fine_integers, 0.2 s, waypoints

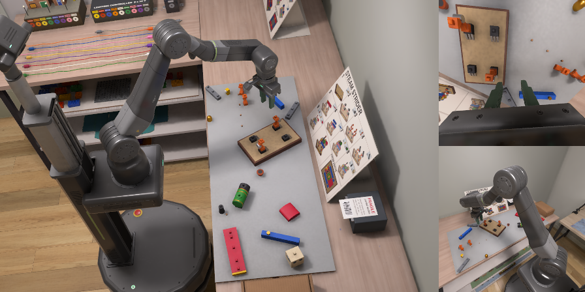R 617 201 140, 0 0 -100, -59 81 0, 37. Base. Camera 524 -1143 1548, -6 63 -77, 99 -5 -12
61707,20105,13961,9757,-29827,29,3659,0,0,0

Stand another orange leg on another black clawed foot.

58748,25933,13672,12644,-28711,37,4160,-1,-6,-3
